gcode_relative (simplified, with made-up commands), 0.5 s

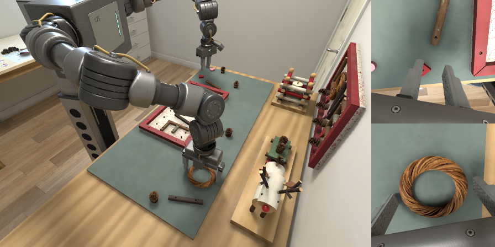R 591 -379 36, 0 0 -100, 97 -26 0, 110. L 512 266 102, 0 0 -100, -63 -78 0, 29. Base. Camera 619 -780 630, -15 72 -68, 98 21 0

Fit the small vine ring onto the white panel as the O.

T1 G91 G1 X0.5 Y0.2 Z-6.5 A0.0 B0.2 C0.0 S61.7
